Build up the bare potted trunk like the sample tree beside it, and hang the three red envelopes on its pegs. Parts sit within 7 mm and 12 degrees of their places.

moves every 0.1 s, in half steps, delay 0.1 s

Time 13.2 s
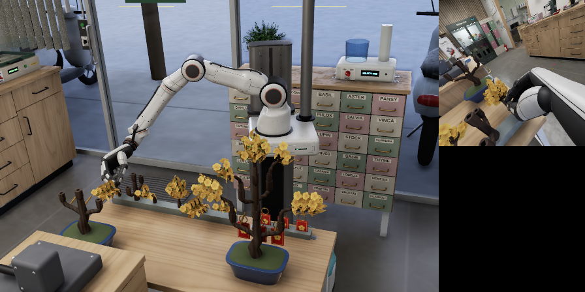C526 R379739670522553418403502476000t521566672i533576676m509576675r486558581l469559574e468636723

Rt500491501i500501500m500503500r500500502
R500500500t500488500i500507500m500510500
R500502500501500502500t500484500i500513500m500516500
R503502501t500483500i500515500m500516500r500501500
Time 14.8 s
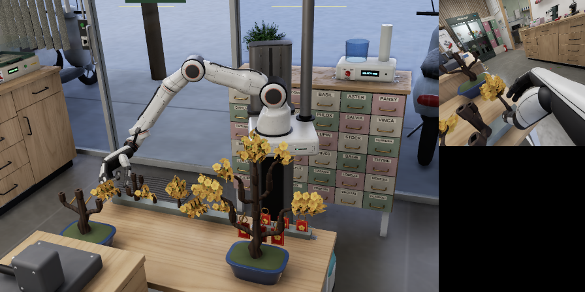C526 R378744672518561423403498475036t521537677i534595678m509595678r486557594l470556585e468636723

hold
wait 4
R503508493496500498500t500506500i500495500m500495500
R504516488492500495500
R505520485492502495500t500506500i500495500m500495500
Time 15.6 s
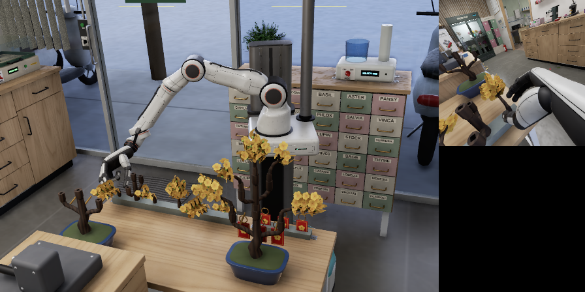C526 R378745672519561423403498475035t521538677i534594678m509594678r486557594l470556585e468636723

R503516486493502497500t500505500i500495500m500495500
R504510491496500498500t500505500i500495500m500495500
Rt500505500i500495500m500495500
Rt500505500i500495500m500495500
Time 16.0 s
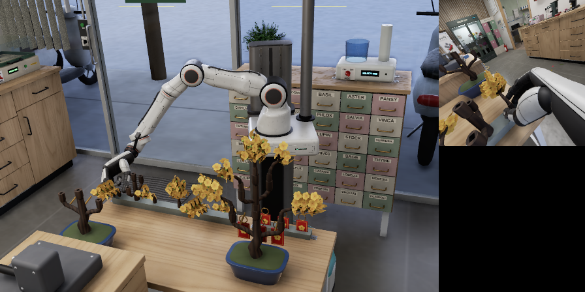C526 R379748669520557420403499475022t521545677i534588678m509588678r486557594l470556585e467641722

Rt500505500i500495500m500495500
Rt500501500i500499500m500495500
Rt500508498i499496499m500497499
Rt502523492i498490496m499491495r499500497l500500497
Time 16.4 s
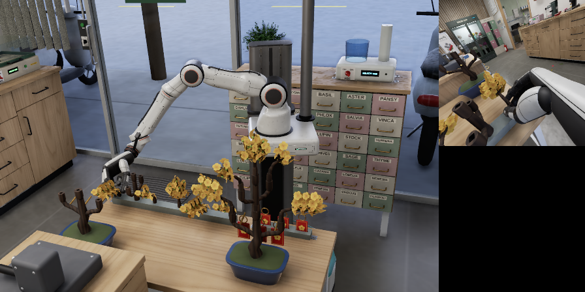C526 R379748669520556420403499475013t521549678i534583679m509583679r486557594l470556585e467641722

Rt504537484i497483493m499484491r499500496l501500496
Rt505540482i497481492m499481490r500500496
Rr500500496l501501496
Rr500501496
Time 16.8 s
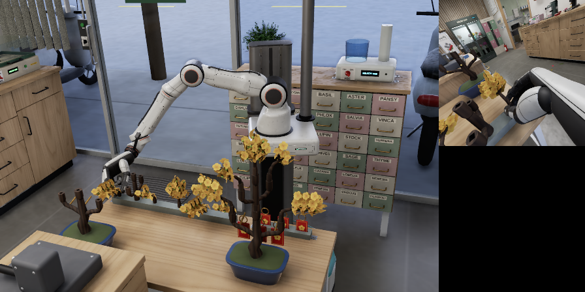C526 R379749669520556420403500475008t522552676i533581677m509582678r486557590l470556581e467641722

Ri496483493m498481490r500501496l501501497
R499490498r500501496l500501497
R499482498
R502472499t503538483r500501496l500501497
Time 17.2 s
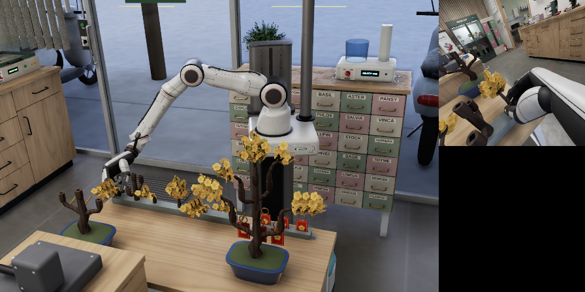C526 R379748669520556420403500475008t522552676i533581677m509582678r486558585l470557577e467641722

R502464499
R502464499r499501497l500501497
R502470499t503534485i498484494m499482491r499501497
R502482499t504538483i498483493m499480490r499502498l500501498
